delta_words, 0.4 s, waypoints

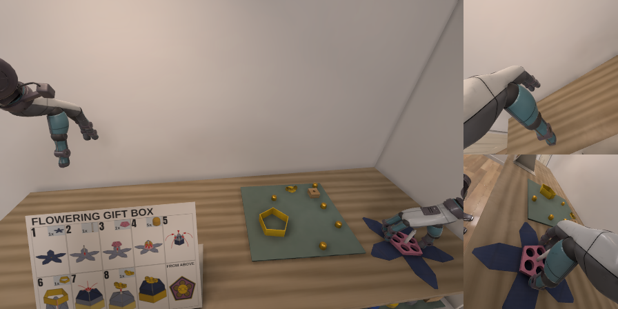R 621 636 414, 1 100 0, -94 1 35, 79, tips 22 6 153, 34 111 154, 9 101 154. L -435 284 473, 0 100 0, 11 0 -99, 119, tips 22 14 152, 30 -130 154, 6 -130 154. Base. Head -6 33. Camera 1480, 0 55 84, 100 0 0

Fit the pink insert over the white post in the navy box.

R right 1 down 2 tipaway 0 open 2t500499500i500501500m500501500 L right 0 B500500500
